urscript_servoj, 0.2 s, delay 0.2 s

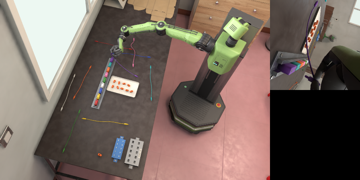R joints -16 83 38 63 1, 431 -737 89, 85 -43 -31, 46 89 1, 0, tips 18 37 107, 19 56 107, 6 46 62, -10 44 55. Torso joints 499. Base. Camera 1500 37 1669, -48 -24 -84, -54 84 7
servoj([-0.2712, 1.4435, 0.6555, 1.1058, 0.0232])
rq_move(255)
set_thumb([0.018, 0.037, 0.107])
set_index([0.019, 0.056, 0.107])
set_middle([0.006, 0.046, 0.062])
set_ring([-0.010, 0.044, 0.055])
set_torso([0.499])
set_base([0.000, 0.000, 0.0000])

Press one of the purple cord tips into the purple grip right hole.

servoj([-0.2727, 1.4345, 0.6646, 1.0900, -0.0124])
set_thumb([0.019, 0.045, 0.103])
set_index([0.021, 0.048, 0.101])
set_base([0.000, 0.000, -0.0001])
